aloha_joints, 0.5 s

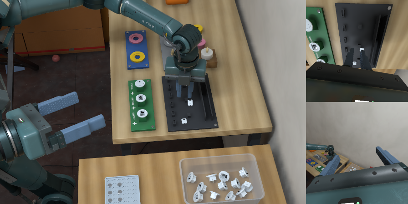R joints 56 74 -11 140 -104 51 15, 401 -185 1281, 81 58 -7, 56 -74 37, 110. L joints 79 38 -88 70 -96 83 119, 562 264 851, -1 0 -100, 100 -4 -1, 20. Torso joints 374. Base. Camera 592 -748 1946, -8 66 -75, 100 9 -3
[1.376, 0.664, -1.530, 1.217, -1.683, 1.454, 2.085, 0.18, 0.971, 1.289, -0.194, 2.442, -1.818, 0.882, 0.255, 1.00, 0.374, 0.000, 0.000, 0.000]

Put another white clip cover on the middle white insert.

[1.353, 0.582, -1.528, 1.091, -1.696, 1.427, 2.219, 0.18, 0.969, 1.290, -0.193, 2.442, -1.818, 0.881, 0.254, 1.00, 0.374, 0.000, 0.000, 0.000]
